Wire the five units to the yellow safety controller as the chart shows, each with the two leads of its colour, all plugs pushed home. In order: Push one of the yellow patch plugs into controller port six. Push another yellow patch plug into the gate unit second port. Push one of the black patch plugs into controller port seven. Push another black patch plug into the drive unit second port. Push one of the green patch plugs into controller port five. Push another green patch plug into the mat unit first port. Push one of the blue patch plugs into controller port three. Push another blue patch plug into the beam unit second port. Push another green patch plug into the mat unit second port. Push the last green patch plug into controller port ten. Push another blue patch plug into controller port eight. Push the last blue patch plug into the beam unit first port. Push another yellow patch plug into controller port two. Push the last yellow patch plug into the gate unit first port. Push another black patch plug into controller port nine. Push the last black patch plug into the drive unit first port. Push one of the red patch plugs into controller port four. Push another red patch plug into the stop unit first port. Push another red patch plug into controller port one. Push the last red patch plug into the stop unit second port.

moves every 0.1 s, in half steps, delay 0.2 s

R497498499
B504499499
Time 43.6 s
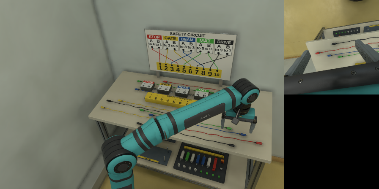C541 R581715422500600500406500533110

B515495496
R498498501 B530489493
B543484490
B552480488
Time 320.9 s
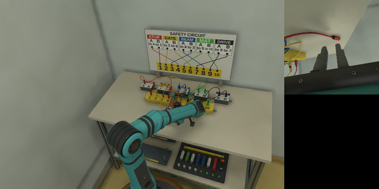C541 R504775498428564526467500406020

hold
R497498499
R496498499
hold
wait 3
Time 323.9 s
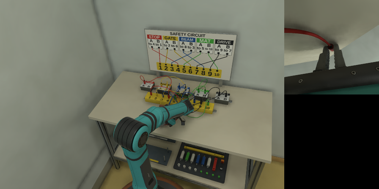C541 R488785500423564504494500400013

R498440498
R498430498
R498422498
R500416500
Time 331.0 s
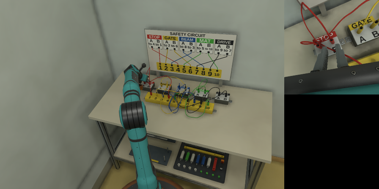C541 R473759592535577554584500445019

R525414455505500497500
R547434422507498496500
R564454394510498493500
R580472370512498492500
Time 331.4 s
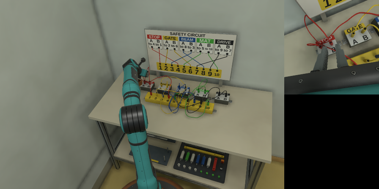C541 R474747589535576554584500445019

R589486357513498491500
R591494352513498491500
R592498350512496493500
R592498348512498493500
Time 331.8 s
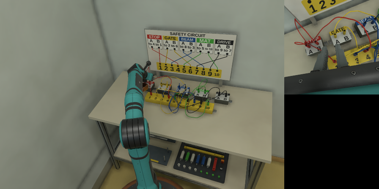C541 R485741572537572559585500447019

R591498347512498493500
R591498349514498492500
R589498353513498490500
R580498366511498491500
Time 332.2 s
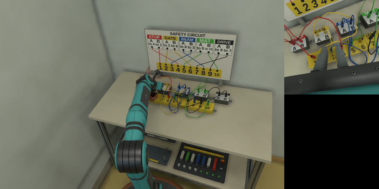C541 R499741549539566565586500448019

R567498386509498492500
R548498419
R530498448
R515498473502502499500
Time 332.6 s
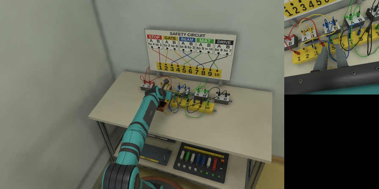C541 R513741526540559570587500450019

hold
hold
hold
hold
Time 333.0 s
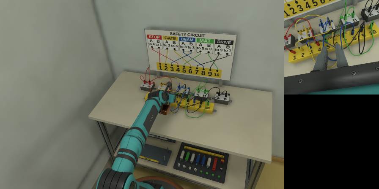C541 R516741521541558570586500450019

hold
hold
R498498501
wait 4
R498494497498500501540
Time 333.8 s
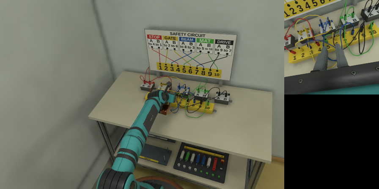C541 R516741522541558570586500449019

R497488495498500501540
R497472490493500504540
R495454484488500507540
R490432476483500510540
R487412470478500513528
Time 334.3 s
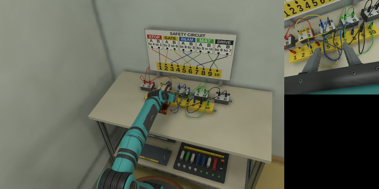C541 R516740521541559570586500449061

R482402466474500515500
R484398465472498516500
R484406470474498515500
R487420473479500512500
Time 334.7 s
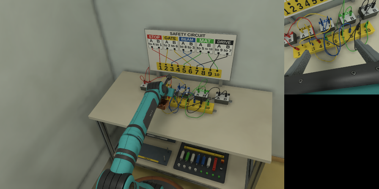C541 R514729517537568563586500449110

R491444480484500509500
R495464487
R499482494495500503500
hold
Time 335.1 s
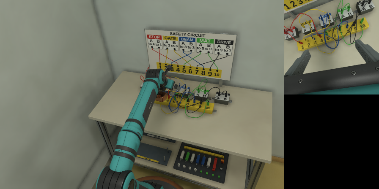C541 R512716513531578554587500450110

hold
hold
hold
hold
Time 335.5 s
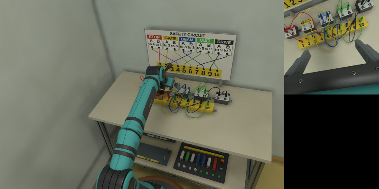C541 R512714512530580552587500450110

hold
hold
hold
hold
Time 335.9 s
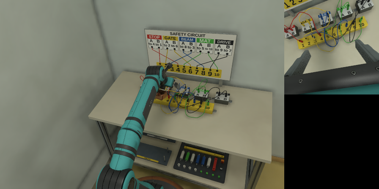C541 R512714512530580552587500450110

hold
hold
hold
hold
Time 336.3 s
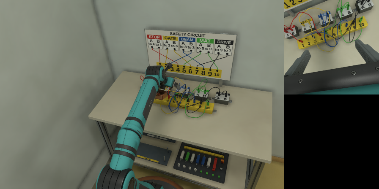C541 R512714512530580552587500450110

done
